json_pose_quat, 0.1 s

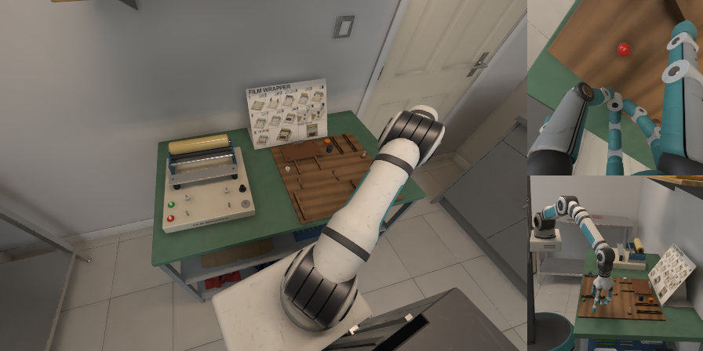R 340 -625 77, 0 0 -100, 95 -32 0, 16, tips 0 -16 146, 100 -33 140, 10 13 146, -10 13 146, -94 -31 143. Base. Camera 9 148 819, 57 -29 -77, -45 -89 0
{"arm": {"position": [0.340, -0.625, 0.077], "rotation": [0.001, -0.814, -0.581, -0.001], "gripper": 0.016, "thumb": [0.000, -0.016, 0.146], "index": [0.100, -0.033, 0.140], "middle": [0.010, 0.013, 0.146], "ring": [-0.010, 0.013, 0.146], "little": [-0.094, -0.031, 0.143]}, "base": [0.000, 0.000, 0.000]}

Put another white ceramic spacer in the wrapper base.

{"arm": {"position": [0.349, -0.585, 0.107], "rotation": [0.001, -0.811, -0.585, -0.001], "gripper": 0.001, "thumb": [0.000, -0.006, 0.141], "middle": [0.004, 0.006, 0.141], "ring": [-0.004, 0.005, 0.141], "little": [-0.091, -0.029, 0.144]}}
